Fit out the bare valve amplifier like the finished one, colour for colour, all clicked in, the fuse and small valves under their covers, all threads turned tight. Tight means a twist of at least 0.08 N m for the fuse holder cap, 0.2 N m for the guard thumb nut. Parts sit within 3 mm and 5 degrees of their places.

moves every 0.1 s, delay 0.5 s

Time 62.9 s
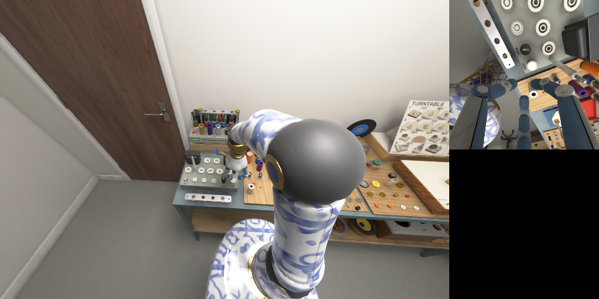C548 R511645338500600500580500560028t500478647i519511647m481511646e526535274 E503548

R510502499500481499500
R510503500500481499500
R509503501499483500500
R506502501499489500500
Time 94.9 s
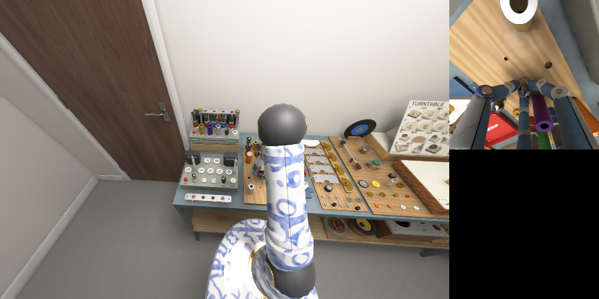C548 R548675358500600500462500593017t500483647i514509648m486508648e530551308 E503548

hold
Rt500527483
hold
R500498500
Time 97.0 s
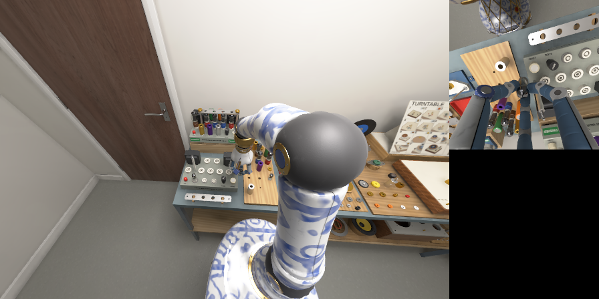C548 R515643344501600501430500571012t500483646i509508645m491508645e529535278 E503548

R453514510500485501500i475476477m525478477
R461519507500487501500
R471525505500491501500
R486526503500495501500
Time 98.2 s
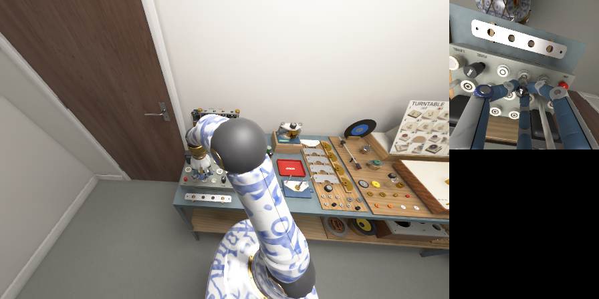C548 R473658346500600499405500530012t500482646i510507645m490507645e507547291 E503548

R500504499i478476478m522478479
R499508499
R498508499
R499505500t500532479i479476479
R500504501m521477480
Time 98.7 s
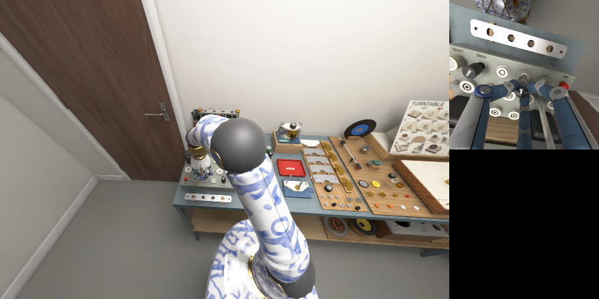C548 R473659346500600500405500531012t500482646i510507645m490507645e507547291 E503548

R500504502
R500504503
hold
R500505501i480476480m520477480
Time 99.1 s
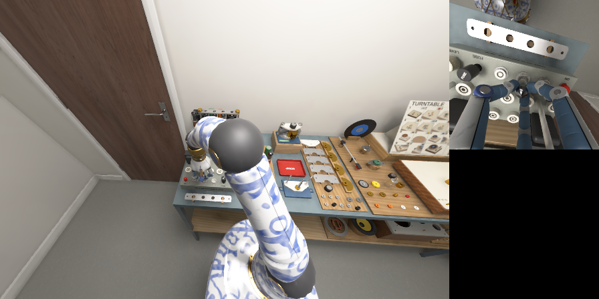C548 R472661346500600500405500531012t500482646i510507645m490506645e506548292 E503548

R500506499
hold
hold
Ri481475481m520477481
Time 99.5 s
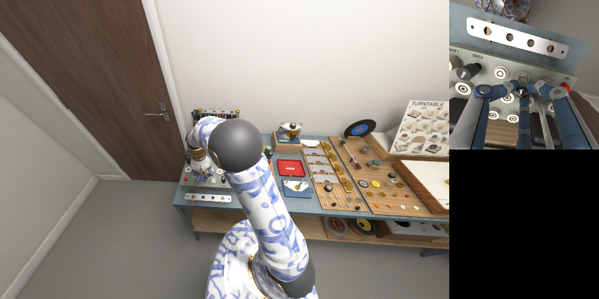C548 R472661347500600499405500531012t500482646i510507645m490506645e505549293 E503548

hold
hold
R500504500
R499502500
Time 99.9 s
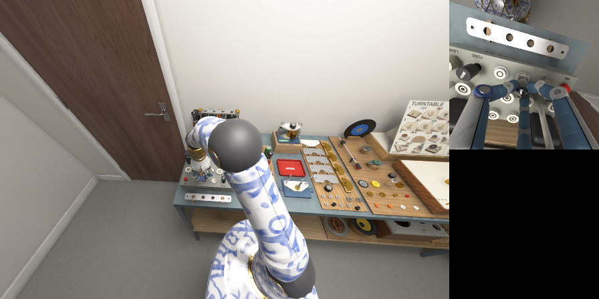C548 R472661347500600500405500531012t500482646i510507645m490506645e505549293 E503548

R499502499t500532479i482475482m519477482
R500502499
R501502499
R502502499
R502502500t500533478i483475482m518476482
R502503501
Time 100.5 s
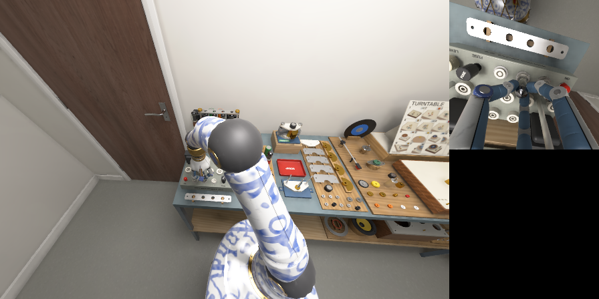C548 R472661347500600499405500531012t500481646i510506645m490506645e505549293 E503548

R501503502
hold
R500502501
R499502501
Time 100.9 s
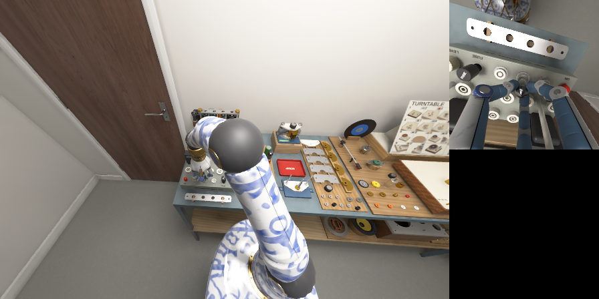C548 R472661346500600500405500531012t500481646i510506645m490506645e506548292 E503548

hold
R499502500
R500503499
R501504499
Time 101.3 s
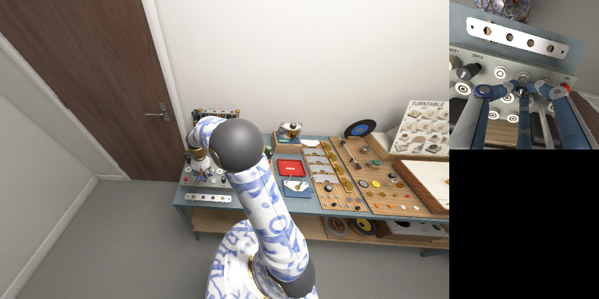C548 R472661347500600499405500531012t500481646i510506645m490506645e506549293 E503548

hold
hold
hold
hold
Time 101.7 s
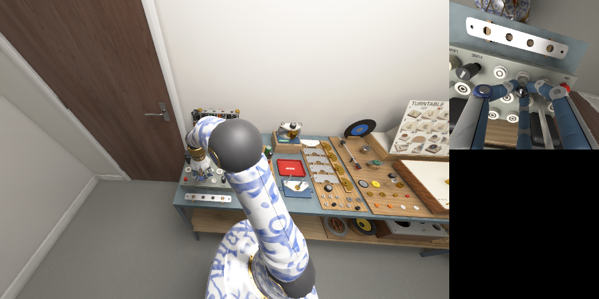C548 R472662347500600499405500531012t500481646i510506645m490506645e505549293 E503548

hold
R501499500
Ri483476483m517476482
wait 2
R501505500
R501509500
R501512500
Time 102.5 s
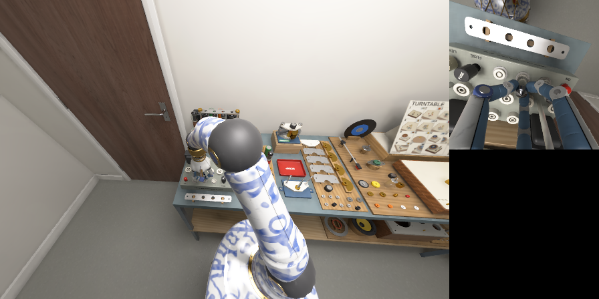C548 R472662347500600500405500531012t500481646i510506645m490506645e506549293 E503548

R500515500
R501515500t500530483i469482473m530482474
hold
R501514500
R501514500500500500500
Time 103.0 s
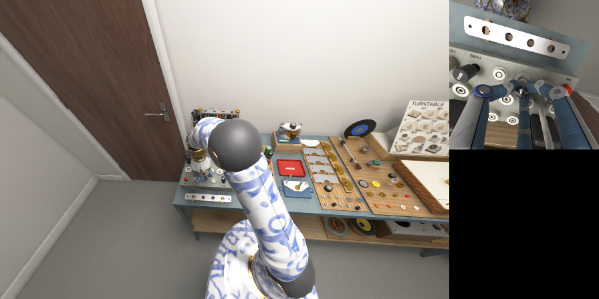C548 R472663347500600500405500531012t500481646i510506645m490506645e505549293 E503548

hold
hold
R500509500
R500504500
R500500500
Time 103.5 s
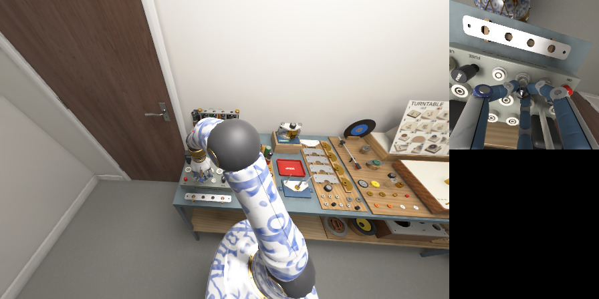C548 R472664347500600500405500531012t500482645i509508644m491508644e504550294 E503548

R501497500
R501497500
R500497500
hold
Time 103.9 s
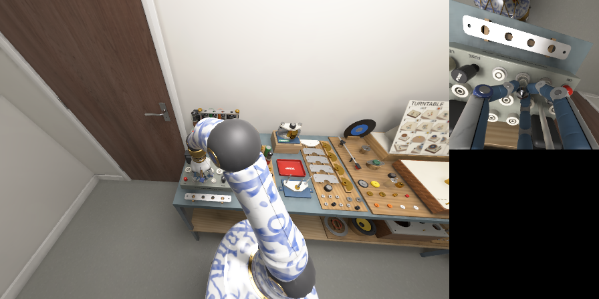C548 R472663347500600500405500531012t500482645i509508644m491508644e505549294 E503548

hold
Rt500516493i483489489m517489489
Rt500501500i499500500m501500500
Rt500499500i501500500m499500500
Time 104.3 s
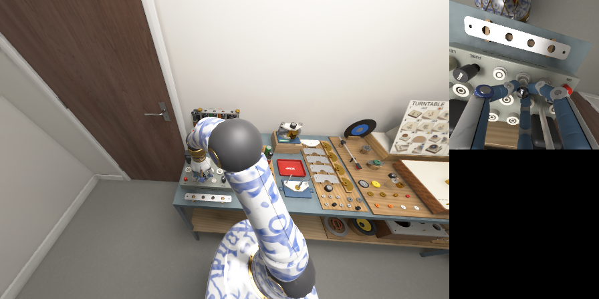C548 R472663346500600500405500531012t500483646i509508645m491508645e506549293 E503548

Rt500499499i501501499m499501499
Rt500499499i501501499m499501499
Rt500498499i502501499m498501499
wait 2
Ri504501501m496501501
